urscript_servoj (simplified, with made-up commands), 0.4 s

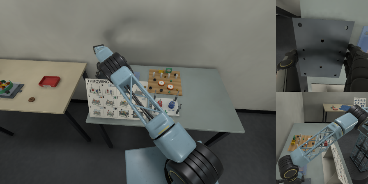R joints -32 74 -20 45 23 64 116, 895 379 858, -1 0 -100, -19 -98 0, 152, tips 0 -91 176, 30 89 178, 0 89 178, -30 89 178. Torso joints 569. Base. Camera 15 195 1713, 61 -8 -79, -12 -99 0
servoj([-0.5517, 1.2992, -0.3567, 0.7807, 0.3927, 1.1154, 2.0297])
rq_move(0)
set_thumb([0.000, -0.091, 0.176])
set_index([0.030, 0.089, 0.178])
set_middle([0.000, 0.089, 0.178])
set_ring([-0.030, 0.089, 0.178])
set_torso([0.569])
set_base([0.000, 0.000, 0.0000])

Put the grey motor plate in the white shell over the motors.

servoj([-0.5515, 1.2977, -0.3565, 0.7839, 0.3929, 1.1133, 2.0285])
rq_move(8)
set_thumb([0.000, -0.088, 0.176])
set_index([0.030, 0.085, 0.178])
set_middle([0.000, 0.084, 0.178])
set_ring([-0.030, 0.084, 0.178])
